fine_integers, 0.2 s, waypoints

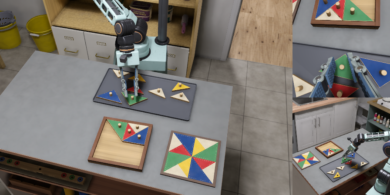R 471 15 72, 49 10 -87, 21 -98 1, 30. Camera 1375 163 1074, -66 -6 -75, -8 100 -1
47085,1542,7214,-29710,-3238,-7913,3037

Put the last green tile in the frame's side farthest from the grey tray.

45994,1796,6373,-29513,-3801,-7704,3037
